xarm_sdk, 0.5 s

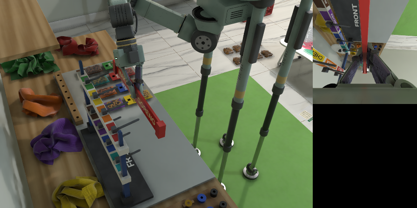R 635 239 1043, 4 50 -86, -100 -3 -6, 7. Base. Camera 915 1002 1742, -31 -67 -68, -91 42 0
arm.set_servo_cartesian([635.1, 238.7, 1042.5, -175.8, 29.9, -86.2])
arm.set_gripper_position(52)
base.move(0.0, 0.0, 0.0)

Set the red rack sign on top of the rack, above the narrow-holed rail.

arm.set_servo_cartesian([690.4, 253.5, 1139.9, -177.9, 30.3, -87.0])
arm.set_gripper_position(2)
base.move(-0.1, 0.0, 0.0)
